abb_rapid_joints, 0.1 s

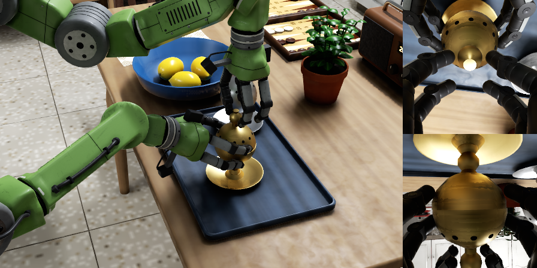R joints -42 -6 -9 111 137 48 112, 495 59 91, 82 29 -50, -33 94 0, 71, tips 19 -43 146, 18 43 147, -18 44 146, -18 -44 146. L joints -16 6 44 64 116 153 57, 524 68 158, 0 0 -100, -25 97 0, 31, tips 19 24 147, 18 -24 147, -18 -23 146, -18 23 147. Torso joints 737. Camera 267 -811 754, 16 80 -58, 98 -20 -1
T_ROB_R: MoveAbsJ [-41.7,-6.4,-9.2,110.9,137.3,48.0,112.5], vmax, fine, tool0;
T_ROB_R: g_MoveTo 70.7;
T_ROB_R: Set_thumb [18.7,-43.4,146.3];
T_ROB_R: Set_index [18.4,43.3,146.7];
T_ROB_R: Set_middle [-18.4,43.7,146.5];
T_ROB_R: Set_ring [-18.4,-43.7,146.4];
T_ROB_L: MoveAbsJ [-16.2,5.7,44.3,64.5,116.1,152.6,56.8], vmax, fine, tool0;
T_ROB_L: g_MoveTo 31.2;
T_ROB_L: Set_thumb [18.8,23.6,147.1];
T_ROB_L: Set_index [18.4,-23.6,146.8];
T_ROB_L: Set_middle [-18.4,-23.4,146.2];
T_ROB_L: Set_ring [-18.4,23.2,146.5];
Set_torso [737.4];

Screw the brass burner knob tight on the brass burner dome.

T_ROB_R: MoveAbsJ [-41.6,-6.4,-9.2,111.2,137.5,48.5,112.0], vmax, fine, tool0;
T_ROB_R: g_MoveTo 70.3;
T_ROB_R: Set_thumb [18.8,-42.9,146.5];
T_ROB_R: Set_index [18.4,43.4,146.1];
T_ROB_R: Set_middle [-18.4,3.7,136.5];
T_ROB_R: Set_ring [-18.4,-3.7,136.4];
T_ROB_L: MoveAbsJ [-15.4,3.5,46.9,64.4,115.3,153.6,85.1], vmax, fine, tool0;
T_ROB_L: g_MoveTo 31.7;
T_ROB_L: Set_thumb [18.8,23.5,147.1];
T_ROB_L: Set_index [18.4,-24.0,146.7];
T_ROB_L: Set_middle [-18.4,-23.5,146.2];
T_ROB_L: Set_ring [-18.4,22.8,145.8];
Set_torso [735.1];
